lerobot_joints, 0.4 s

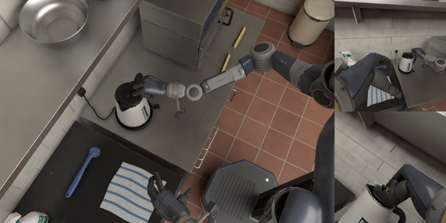R joints 24 59 -93 69 -52 -30 116, 702 1 264, 74 29 -61, 56 22 80, 0, tips 21 44 80, 17 47 124, 6 43 74, -10 40 67, -22 39 60. L joints 82 40 -38 125 80 -93 28, 395 267 410, 22 -63 -75, -98 -11 -18, 96, tips 15 12 123, 21 -106 124, 4 -106 125, -13 -107 122, -28 -104 102. Torso joints 743. Camera 342 396 1331, 18 -34 -92, -88 -47 0
{"right_j1.pos": 23.8, "right_j2.pos": 58.9, "right_j3.pos": -92.9, "right_j4.pos": 68.7, "right_j5.pos": -51.8, "right_j6.pos": -30.5, "right_j7.pos": 116.1, "right_grip.pos": 0, "right_thumb_x.pos": 21.3, "right_thumb_y.pos": 43.9, "right_thumb_z.pos": 80.4, "right_index_x.pos": 17.4, "right_index_y.pos": 46.7, "right_index_z.pos": 124.1, "right_middle_x.pos": 5.9, "right_middle_y.pos": 43.3, "right_middle_z.pos": 74.5, "right_ring_x.pos": -9.9, "right_ring_y.pos": 39.7, "right_ring_z.pos": 66.7, "right_little_x.pos": -22.3, "right_little_y.pos": 39.1, "right_little_z.pos": 59.6, "left_j1.pos": 82.5, "left_j2.pos": 39.6, "left_j3.pos": -37.7, "left_j4.pos": 124.7, "left_j5.pos": 80.4, "left_j6.pos": -93.0, "left_j7.pos": 28.1, "left_grip.pos": 100, "left_thumb_x.pos": 15.0, "left_thumb_y.pos": 11.9, "left_thumb_z.pos": 123.1, "left_index_x.pos": 21.1, "left_index_y.pos": -105.6, "left_index_z.pos": 124.2, "left_middle_x.pos": 4.0, "left_middle_y.pos": -106.2, "left_middle_z.pos": 125.3, "left_ring_x.pos": -12.6, "left_ring_y.pos": -106.9, "left_ring_z.pos": 121.5, "left_little_x.pos": -28.2, "left_little_y.pos": -104.3, "left_little_z.pos": 102.2, "t1.pos": 743.4}

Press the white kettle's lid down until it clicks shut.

{"right_j1.pos": 20.9, "right_j2.pos": 55.6, "right_j3.pos": -92.1, "right_j4.pos": 63.6, "right_j5.pos": -59.4, "right_j6.pos": -29.4, "right_j7.pos": 122.3, "right_grip.pos": 0, "right_thumb_x.pos": 21.2, "right_thumb_y.pos": 44.2, "right_thumb_z.pos": 80.3, "right_index_x.pos": 17.1, "right_index_y.pos": 48.7, "right_index_z.pos": 124.7, "right_middle_x.pos": 5.9, "right_middle_y.pos": 43.3, "right_middle_z.pos": 74.4, "right_ring_x.pos": -9.9, "right_ring_y.pos": 39.7, "right_ring_z.pos": 66.6, "right_little_x.pos": -22.3, "right_little_y.pos": 39.1, "right_little_z.pos": 59.5, "left_j1.pos": 82.5, "left_j2.pos": 39.5, "left_j3.pos": -37.7, "left_j4.pos": 124.7, "left_j5.pos": 80.4, "left_j6.pos": -93.0, "left_j7.pos": 28.1, "left_grip.pos": 100, "left_thumb_x.pos": 15.0, "left_thumb_y.pos": 11.9, "left_thumb_z.pos": 123.1, "left_index_x.pos": 21.1, "left_index_y.pos": -105.6, "left_index_z.pos": 124.2, "left_middle_x.pos": 4.0, "left_middle_y.pos": -106.2, "left_middle_z.pos": 125.3, "left_ring_x.pos": -12.6, "left_ring_y.pos": -106.9, "left_ring_z.pos": 121.5, "left_little_x.pos": -28.2, "left_little_y.pos": -104.3, "left_little_z.pos": 102.2, "t1.pos": 743.6}
